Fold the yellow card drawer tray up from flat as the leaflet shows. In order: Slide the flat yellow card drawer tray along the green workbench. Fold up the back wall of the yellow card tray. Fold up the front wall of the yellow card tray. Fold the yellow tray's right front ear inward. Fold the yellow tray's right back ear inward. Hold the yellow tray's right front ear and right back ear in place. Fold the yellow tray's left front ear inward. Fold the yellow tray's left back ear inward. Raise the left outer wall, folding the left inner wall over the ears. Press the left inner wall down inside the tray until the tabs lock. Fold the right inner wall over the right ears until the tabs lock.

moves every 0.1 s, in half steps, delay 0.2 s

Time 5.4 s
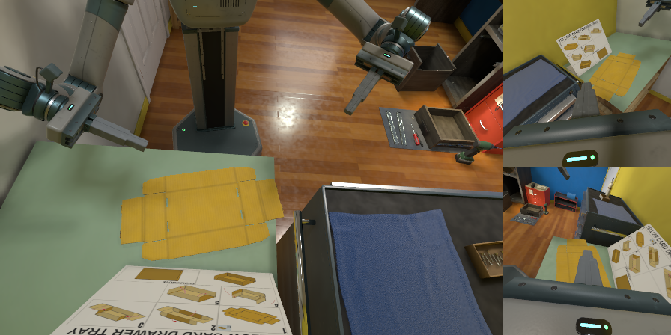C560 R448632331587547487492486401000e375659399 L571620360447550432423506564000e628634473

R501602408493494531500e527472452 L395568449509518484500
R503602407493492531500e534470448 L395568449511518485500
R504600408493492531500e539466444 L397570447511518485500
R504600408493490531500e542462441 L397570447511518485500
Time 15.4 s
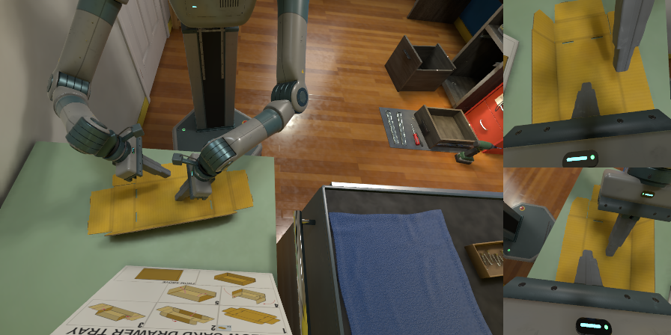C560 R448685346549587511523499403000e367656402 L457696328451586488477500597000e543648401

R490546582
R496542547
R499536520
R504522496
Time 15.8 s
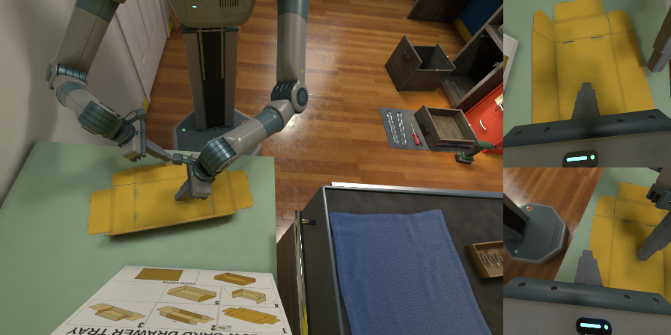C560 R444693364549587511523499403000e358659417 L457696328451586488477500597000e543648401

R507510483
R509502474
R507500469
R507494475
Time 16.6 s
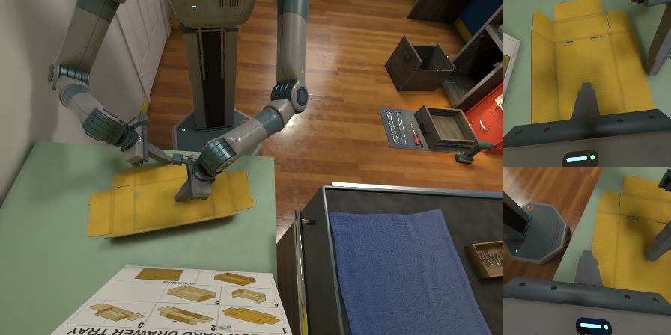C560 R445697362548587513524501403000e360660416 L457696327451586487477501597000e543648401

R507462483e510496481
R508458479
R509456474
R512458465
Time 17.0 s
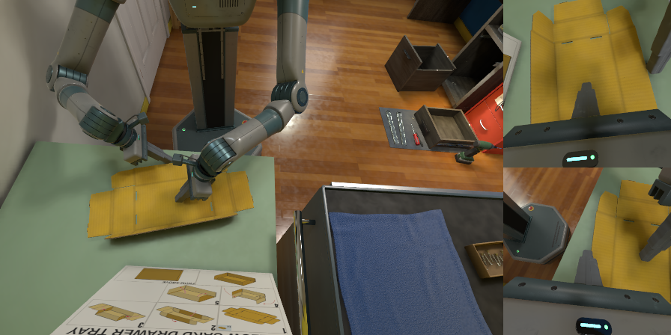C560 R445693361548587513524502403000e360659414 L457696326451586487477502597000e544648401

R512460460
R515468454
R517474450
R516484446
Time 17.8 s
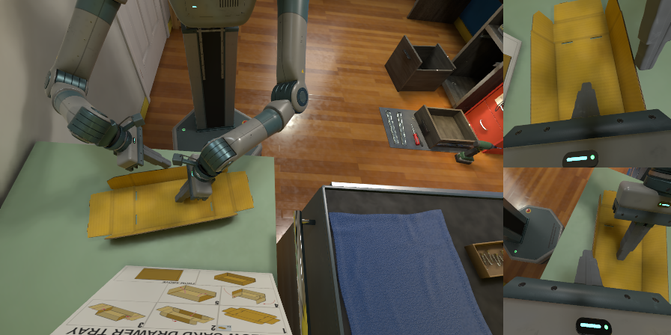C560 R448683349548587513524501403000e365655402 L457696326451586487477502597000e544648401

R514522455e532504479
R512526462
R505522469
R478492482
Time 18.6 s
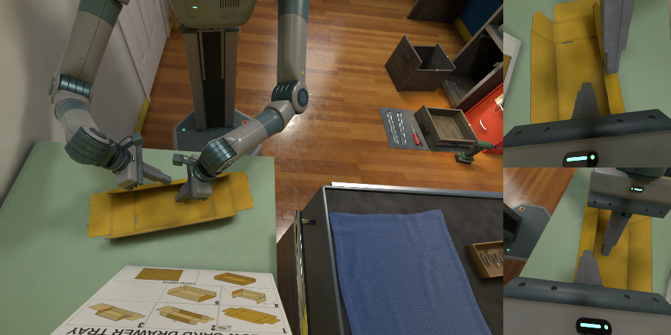C560 R448684338549586512524500403000e369653396 L457696326451586487477502597000e544648401

R381478531
R379488536
R382492536
R396494531e435466553
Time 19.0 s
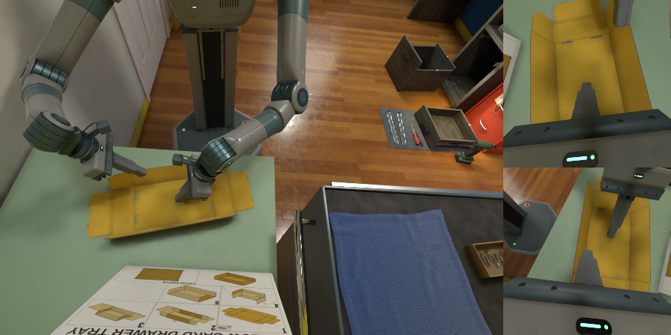C560 R429678340549587511523500403000e353644401 L457696326451586487477502597000e544648401

R416496526e452474543
R448496517
R474498510
R501498501500500500500 L501498501500500500500
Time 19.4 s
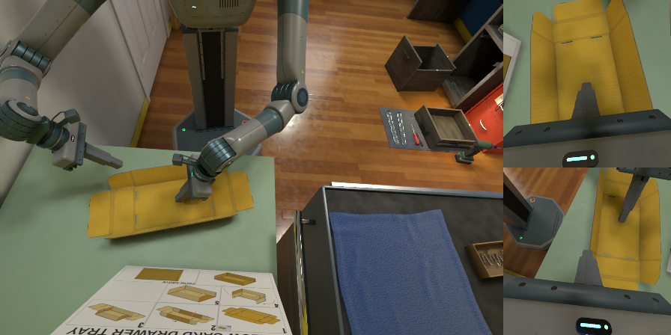C560 R412677345549586511523499403000e341638411 L457696326451586487477502597000e544648401

hold
hold
hold
hold
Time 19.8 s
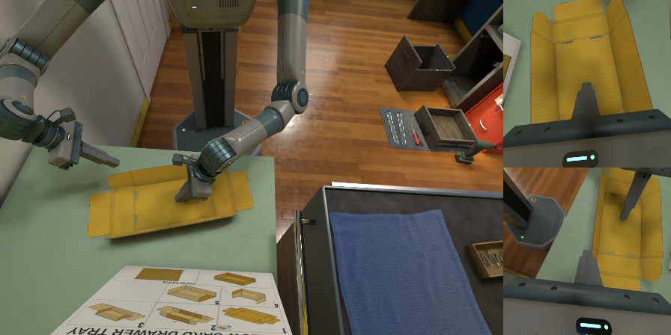C560 R411677346549586511523500403000e340638412 L457696326451586487477502597000e544648401

hold
R499498501
R497498503
R494498502 L496500504 B501502500
R491498505 L493500504 B502503500
R490498506 L491500505 B503504500
R488498508 L487500506 B503505501
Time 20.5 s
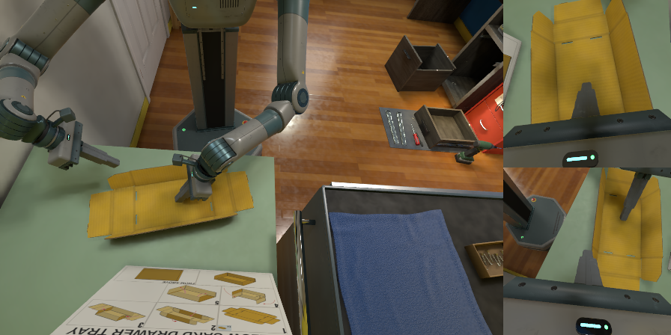C560 R410677346549586511523500403000e340638412 L457696326451586487477501597000e544648401

R485498508 L485500508 B504507501
R482498510 L482500510 B505508500
R480498510 L480500510 B506509500
R475498511 L475500511 B506510500
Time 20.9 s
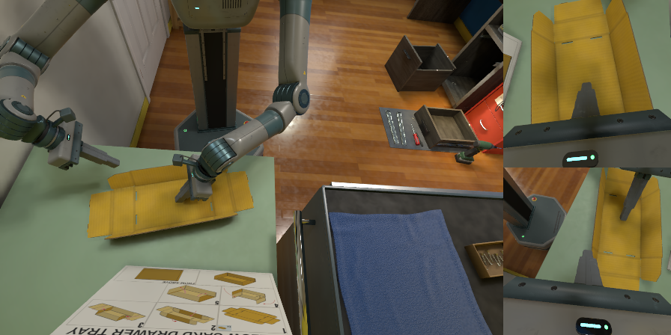C560 R411677345549586511523500403000e341637413 L457696326451586487477501597000e545648400

R472498511 L472500511 B506510500
R468498512 L471500512 B507511500
R467498514 L469500514 B507512500
R467500514 L467500514 B508513500
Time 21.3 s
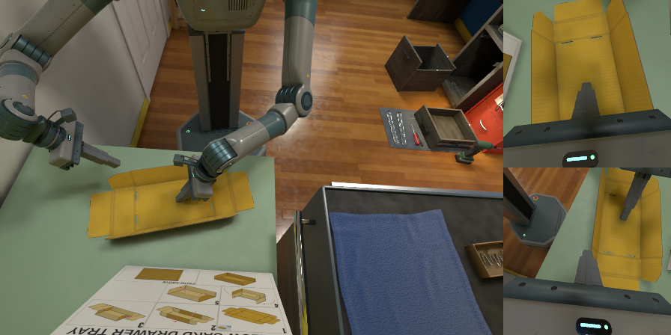C560 R411676345549586511523499403000e343635414 L458696326451586487477502597000e547648398

R465498515 L465500515 B508513500
R464498516 L464500516 B508513500
R461498516 L461500516 B508514500
R459498517 L459500517 B509514501
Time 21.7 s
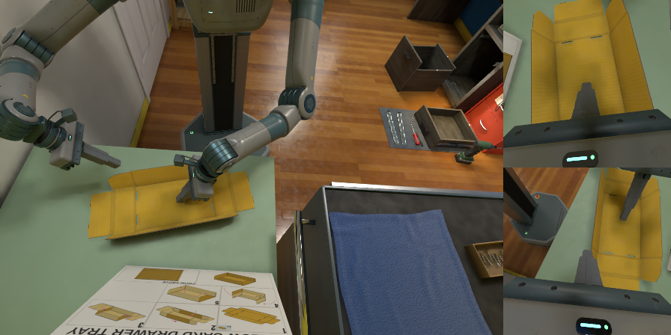C560 R412677345549586511523500403000e346632415 L458696326451586487477502597000e550648396

R461498516 L461500516 B509514500
R459498515e485488522 L461500516 B509515500
R459498517 L459500517 B509515500
R459498517 L461500516 B509514500
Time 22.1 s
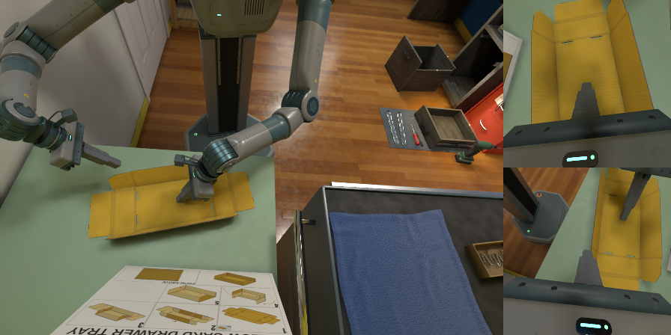C560 R412677345549586511523500403000e349629417 L458696326451586487477502597000e552648394

R461498516 L462500518 B509514500
R461498516 L461500516e463500506 B508514500
R464498516 L464500516 B508513500
R465496515 L465500515 B508512500
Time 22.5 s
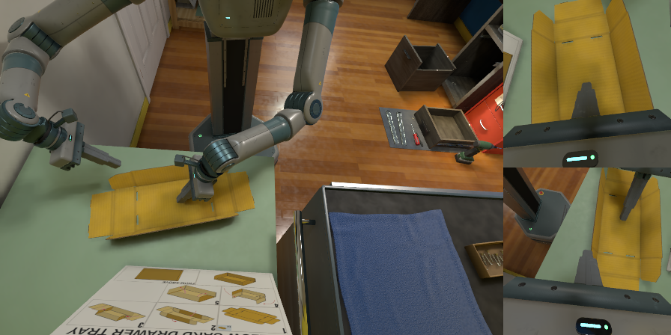C560 R412677345549586511523499403000e353626418 L458696326451586487477502597000e554648392

R465498515 L465500515 B507512500
R467498514 L467500514 B507511500
R469498514 L469500514 B506510500
R472498511 L471500512 B506509500
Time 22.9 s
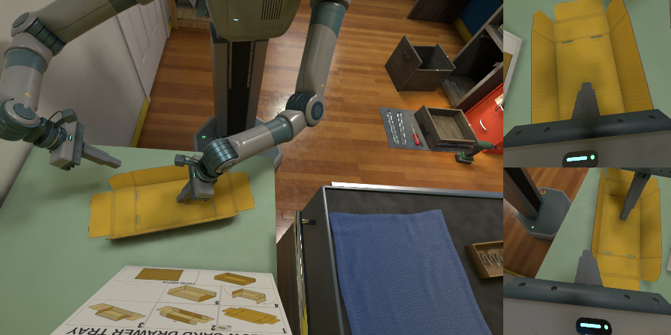C560 R412677345549586511523499403000e357623420 L458696326451586487477502597000e556648390

R475498511 L475500511 B505509500
R480498510 L477500510 B505507500
R482498510 L480498510 B504506500
R484498509 L483498507 B503505500
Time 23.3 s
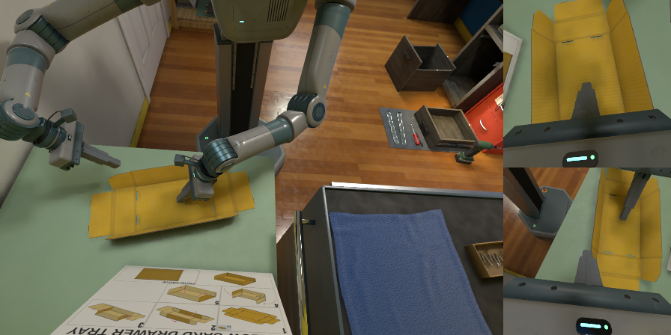C560 R412677345549586511523500403000e360622421 L458696326451586487477502597000e557648389

R487498506 L485500508 B502504500
R493498507 L491500505 B502503500
R496496504 L494500505
hold
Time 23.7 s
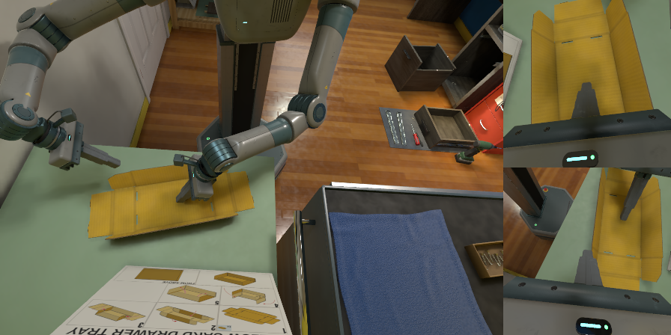C560 R411677345549586512523500403000e362621421 L458696326451586487477502597000e557647388

hold
R500498503
hold
hold
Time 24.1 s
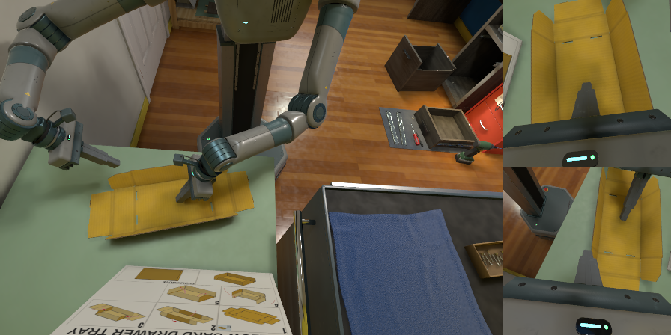C560 R411677345549586512523500403000e362620421 L458696326451586487477502597000e557647388

R490512504 L501508501
R480530505 L501516501
R474560507 L501518501
R477578502501502501500
R490570471
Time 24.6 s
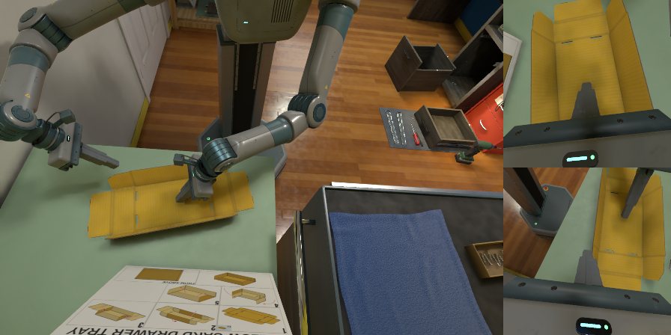C560 R409679346549586511523500403000e362621422 L458696326451586487477502597000e557648388

R504544438
R514520423499500501500
R521510428
R529506439
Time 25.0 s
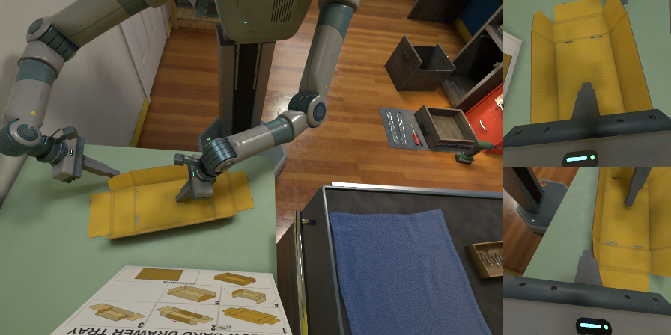C560 R407690341549586512523501403000e365626418 L458696326451586486477502597000e557648388

R538504450
R548504460e533530459
R554500471e532528469
R559500485
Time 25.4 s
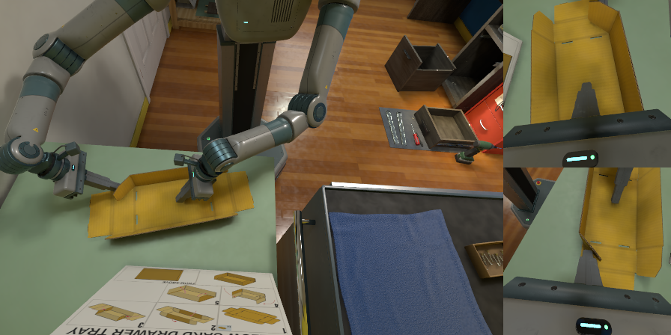C560 R412691331549586512523500403000e371630408 L458696326451586487477502597000e557648388

R561498496
R562504512
R559508525
R553512538
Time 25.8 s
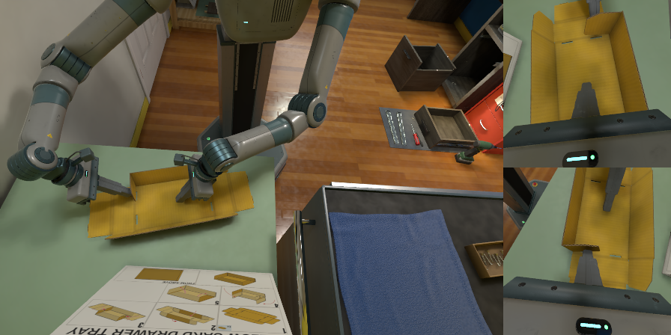C560 R421691328549587512523500403000e375634404 L458696326450586487477502597000e557647388

R546512545
R531512544
R519508537
hold
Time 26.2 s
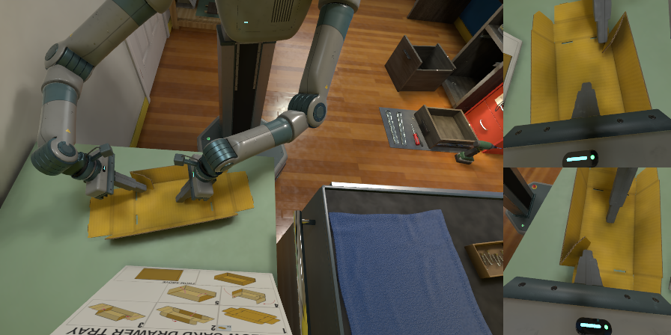C560 R430693334548587511523500403000e375636407 L458696326450586487477502597000e557647388

R502498506
R488482465
R471466429e525496438
R452446407e527486419
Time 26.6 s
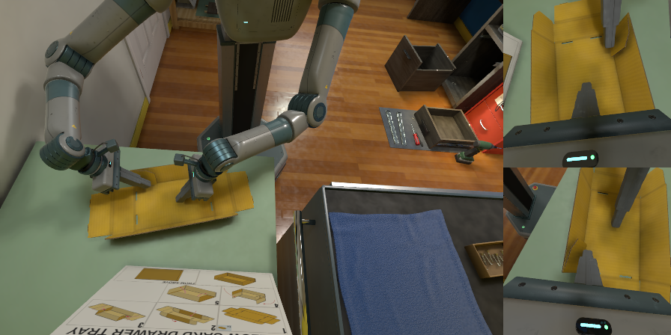C560 R431694337549587511523500403000e374637411 L458696326450586487477502597000e557647388

R442434405
R445426402
R456426397e533452401
R478444385e549452389
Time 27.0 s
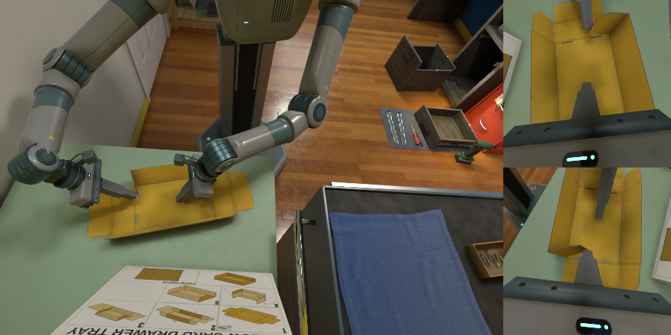C560 R424686322549586512523500403000e377635400 L458696326450586487477502597000e557648388

R496464378
R509490372
R514510372
R510546394
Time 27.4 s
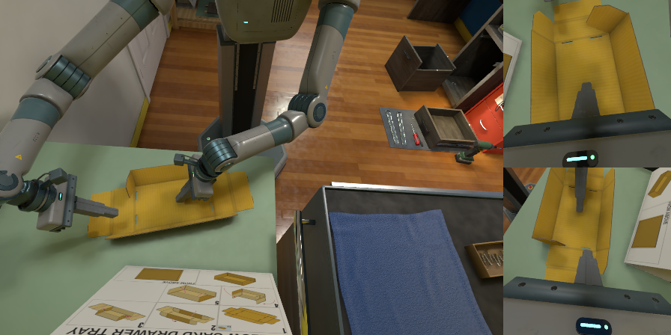C560 R420677304550586512523500403000e384627383 L458696326451586487477502597000e557647388

R503580428
R488580489
R478558544
R475530574
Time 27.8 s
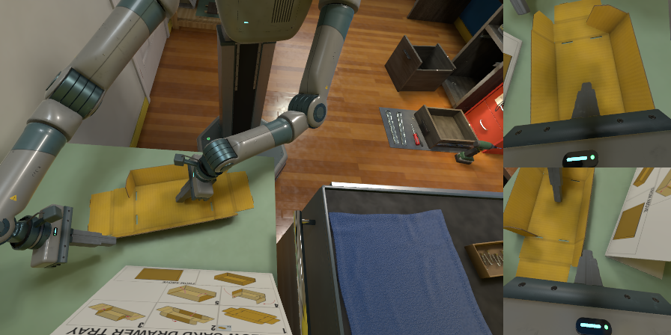C560 R421685287550586512523501403000e401622364 L458696326450586487477502597000e557648388

R483514577
R499508571e448534571
R512508564
R525506561
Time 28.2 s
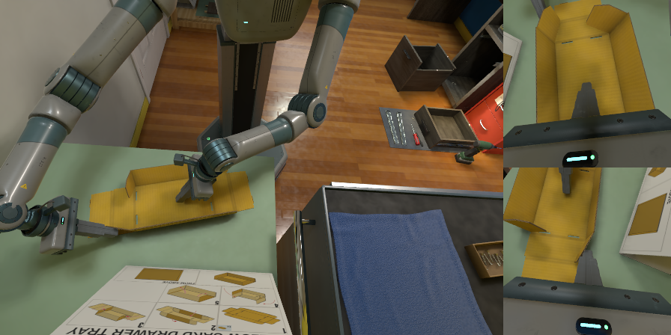C560 R418690297549587511523500403000e394627373 L458696326451586487477502597000e557648388

R534502556
R544500546
R553500536
R560504522
